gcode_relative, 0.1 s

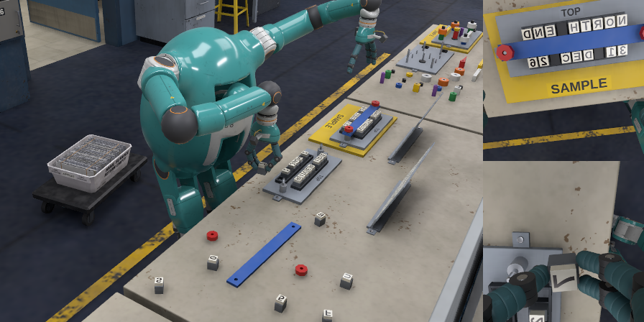R 358 -99 99, 0 -1 -100, -96 -30 0, 21, tips 0 -19 145, 12 19 147, -12 19 147. L 276 516 248, 1 0 -100, 3 -100 0, 126, tips 0 75 145, 12 -74 147, -12 -74 147. Base. Camera 1284 -1199 954, -58 63 -51, 72 70 4

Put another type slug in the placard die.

T1 G91 G1 X-2.5 Y27.6 Z-0.1 A0.3 B0.4 C-0.9 S6.2
